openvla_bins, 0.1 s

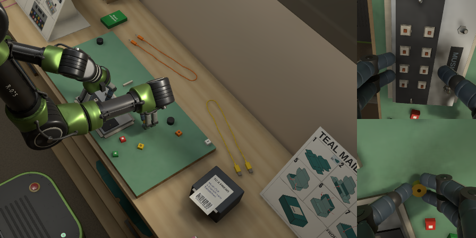R -110 5 1423, -10 59 80, 48 74 -48, 8, tips 0 -13 146, 12 12 147, -12 13 147. L -267 -52 1424, -10 60 79, 80 -42 43, 50, tips 0 34 145, 12 -33 146, -12 -33 146. Base. Camera 1215, 10 -59 -80

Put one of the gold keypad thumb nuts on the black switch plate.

128 128 128 128 128 128 0 128 128 128 128 128 128 128 128 128 128 125 126 129 124 123 97 128 126 128 128 129 128 128 129 128 128 128 128
